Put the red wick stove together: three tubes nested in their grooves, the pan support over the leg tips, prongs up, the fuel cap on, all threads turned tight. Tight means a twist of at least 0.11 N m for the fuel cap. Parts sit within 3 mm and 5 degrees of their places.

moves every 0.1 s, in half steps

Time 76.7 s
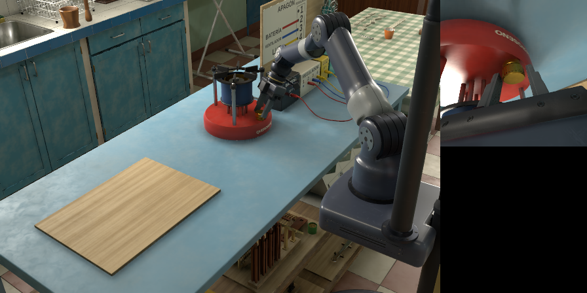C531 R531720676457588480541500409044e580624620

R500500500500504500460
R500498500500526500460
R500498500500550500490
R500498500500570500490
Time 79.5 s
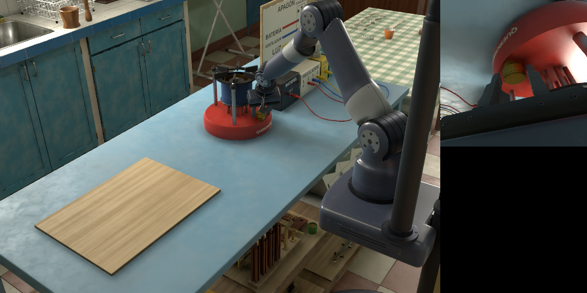C531 R531720677490588546402500479045e569609601

R499498498498446501500
R499500498500446500500
R500500500500446500500
R499498498500446500500
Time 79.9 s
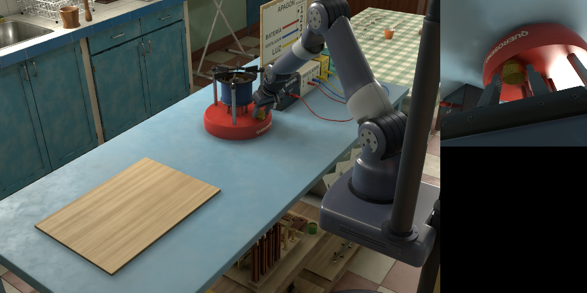C531 R531721677473588538418500443045e574608604

R499498498500446500500
R499498498501444502500
R499498498501434502500
R500498496500418500500
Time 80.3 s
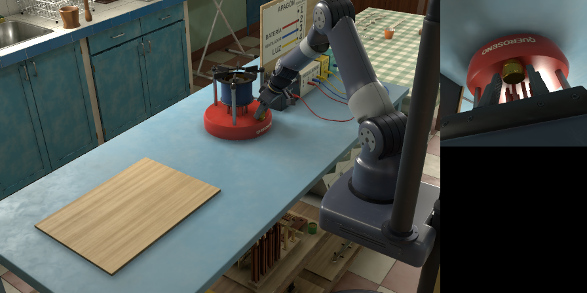C531 R531720677459588523452500412045e579609608

R500498496500406500500
R500500496499398503500
R500500496499402503500
R501500497500412500500
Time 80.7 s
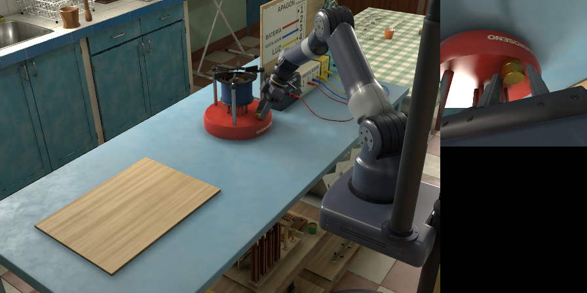C531 R530720676454588490522500402045e581618617

R503498496500438500500
R503498496500470500500
hold
hold
hold
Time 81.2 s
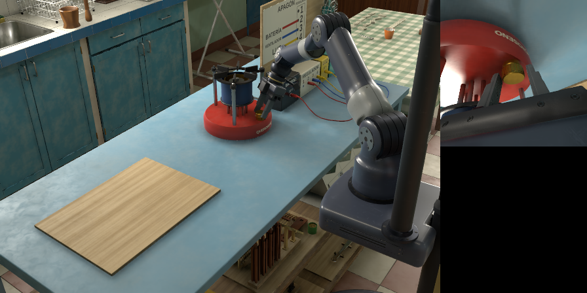C531 R531720676457588480541500409045e580624620

R500498500500500500460
R500498500500504500460
R501500497500526500460
R500498500501550502465
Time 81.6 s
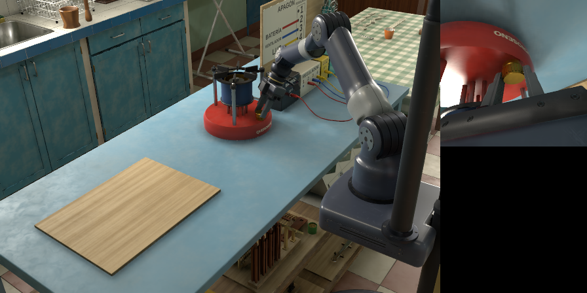C531 R530720676456588484534500406035e580622620

R500500500500570500500
R500500500500584500500
R501500502499590498500
R503500501499588498500
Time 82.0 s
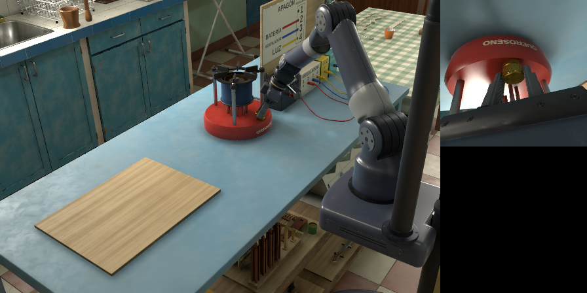C531 R530720677454588511475500403035e580613612

R502500499500578500500
R502500499500568500500
R502500499499562498500
R502500499499556498500
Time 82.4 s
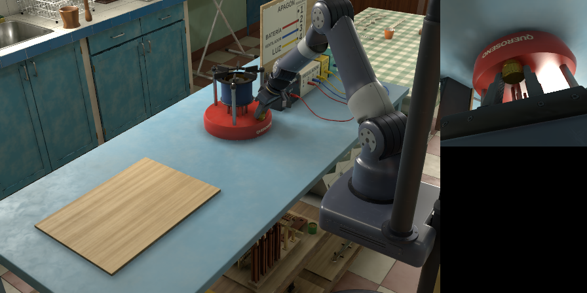C531 R530721677467588533429500430035e577608605

R502500499500552500500
R502500499500550500500
R502500499500552500500
R502500499498556501500
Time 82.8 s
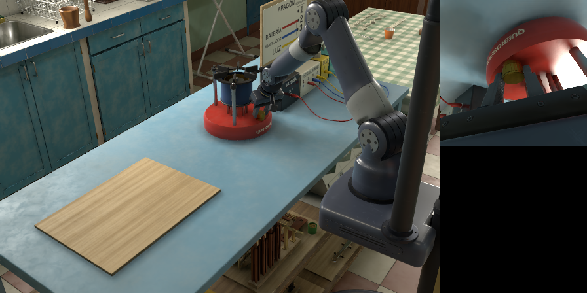C531 R531721677482588544407500463035e572608602

R502500499500556500500
R504500498500556500500
R504500498500558500500
R504500498499548498500
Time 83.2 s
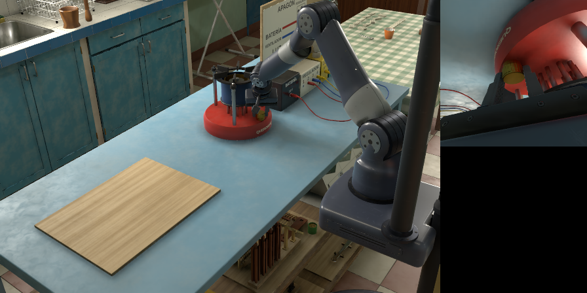C531 R531721677502588547400499505035e566610601

R502500499500524500500
hold
hold
R502500499498500501510
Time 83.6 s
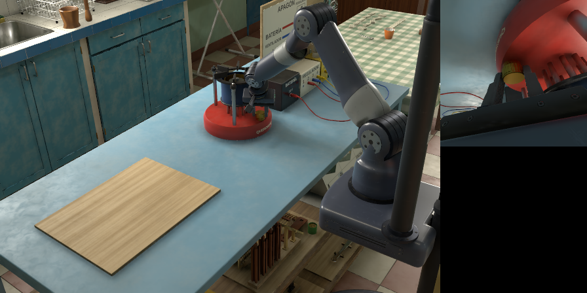C531 R531721677507588547401499516035e565611601

R502500499497494499509
R502500499499470498500
R502498499500446500500
R500496500501440502500
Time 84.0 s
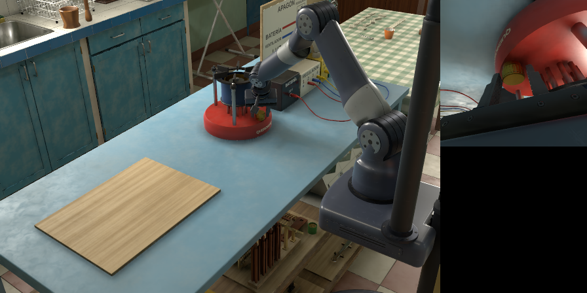C531 R531721677498588547400500495044e567610601

R500498500501444502500
R499500498498446501500
R501498497498446501500
R501498497500446500500
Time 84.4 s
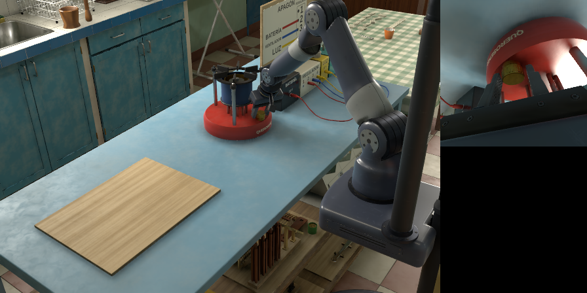C531 R531721677479589541410499456044e573608603

R502498499500446500500
R499500498500446500500
R499498498501444502500
R498498496501434502500
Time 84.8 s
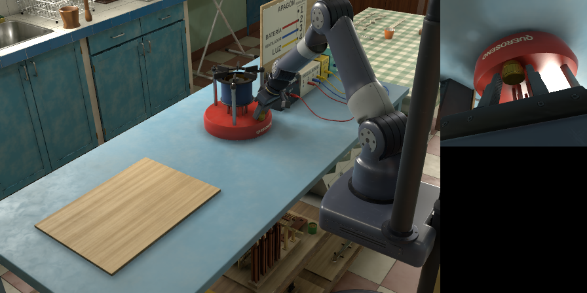C531 R531721677464588530435500424044e577609606

R499498498501420502500
R499498498500406500500
R500498496500398500500
R500500496501400502500
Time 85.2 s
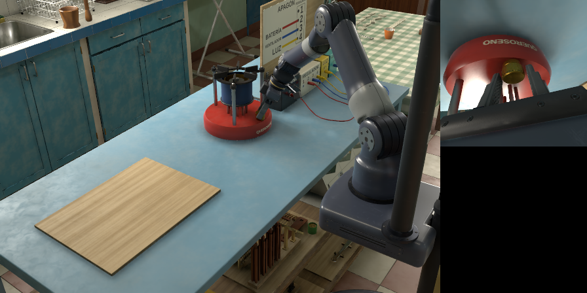C531 R530721677453588502495500400044e581615614

R503500496499414503500
R503498496498438501500
R503498496500468500500
hold
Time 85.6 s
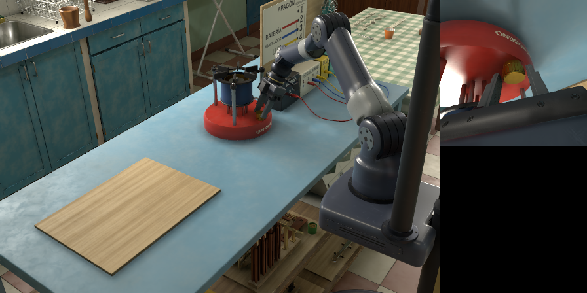C531 R530721676457588480541500409044e580624621

hold
hold
R499498498500502500460
R499498498500506500460
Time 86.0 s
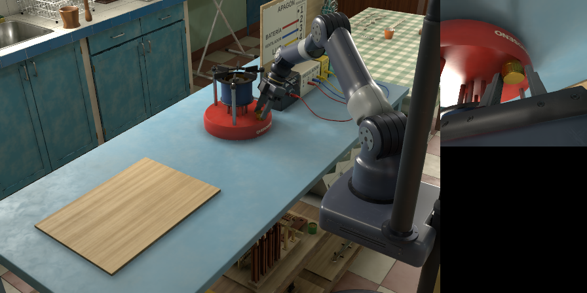C531 R530721676457588481541500409037e580624621

R500498500500526500460
R500498500500548500500
R501500502500570500500
R501500502500584500500
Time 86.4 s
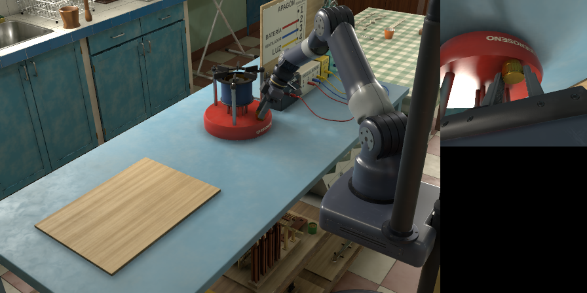C531 R530721677452588500500500400035e581618616

R503500501499590498500
R503500501499588498500
R503500501499578498500
R503500501499566498500
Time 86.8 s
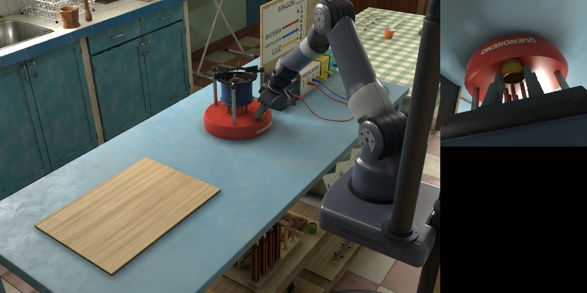C531 R530721677462588527442500419035e579610608

R504500500499562498500
R504500498500556500500
R504500498500554500500
R504500498500552500500
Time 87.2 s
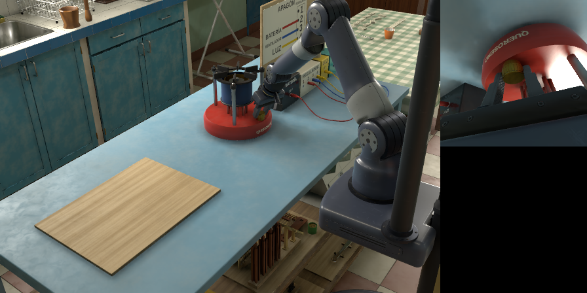C531 R531721677476588541413500450035e574608604

R504500498500552500500
R504500498498556501500
R504500498498558501500
R504500498500560500500
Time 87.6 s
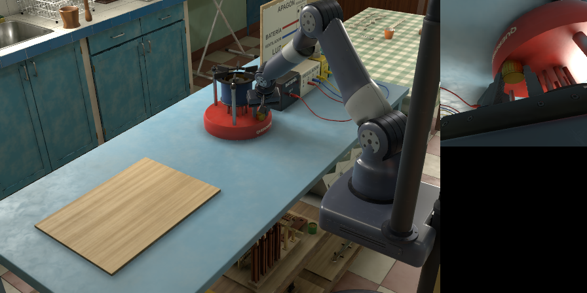C531 R531721678495588547401500489035e569609602

R504500498500560500500
R504500498500548500500
R504498498500526500500
hold
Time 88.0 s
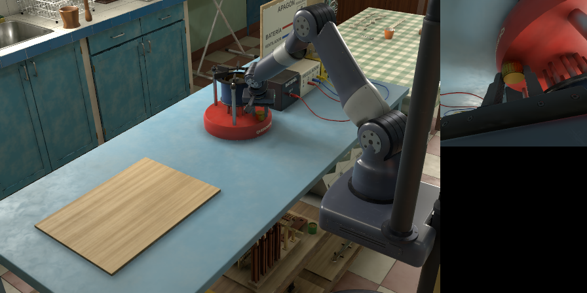C531 R531721678508588547402500518035e564612601

hold
R502498499500498500510
R502500499498494501509
R502500499498470501500
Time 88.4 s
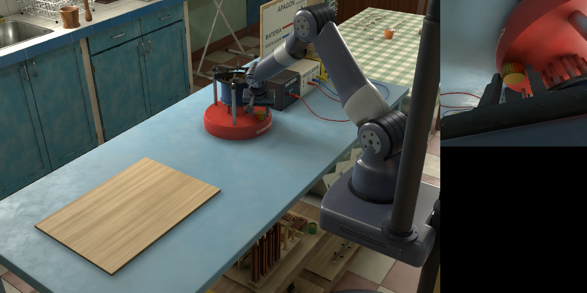C531 R531721677506588546401499513044e564612602

R502498499500446500500
R499496498500440500500
R499498498500442500500
R499500498500446500500
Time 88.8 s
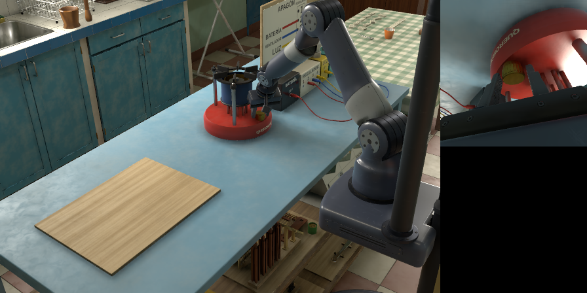C531 R531721677486588545404500470044e570609602

R502498499500448500500
R499498498498446501500
R499498498498446501500
R499498498501446502500
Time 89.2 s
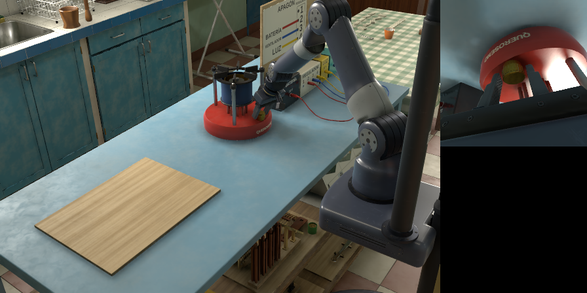C531 R531721677470589536423500436044e575608605

R499498498501446502500
R499498498501438502500
R500498496500422500500
R500498496500410500500
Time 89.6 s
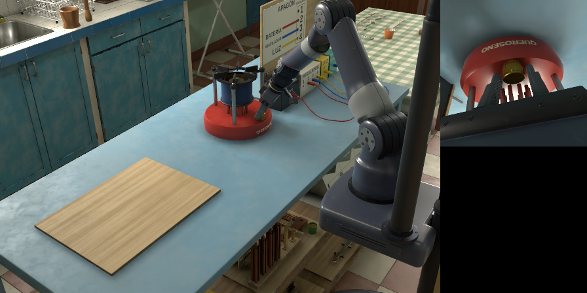C531 R530721677456589516464500407044e579611609

R498500496501400502500
R500500496499400503500
R503500496498410501500
R503498496500432500500
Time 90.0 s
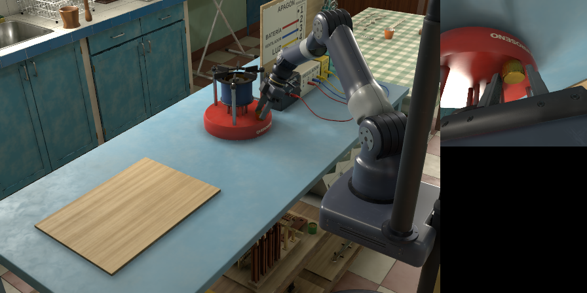C531 R530721676456588485532500405044e580621619

R503498496500464500500
R503498496500490500500
hold
hold
R499498498501500502460
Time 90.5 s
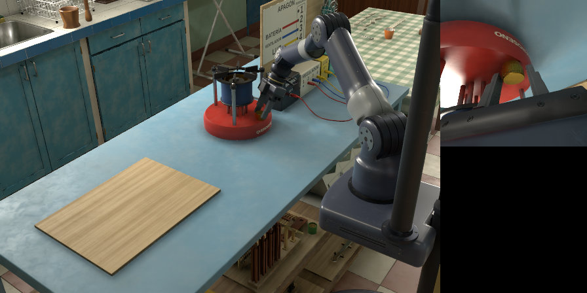C531 R531721676457588480541499409044e580624621

R499498498501500502460
R502498499500500500461
hold
R502498499500508500500
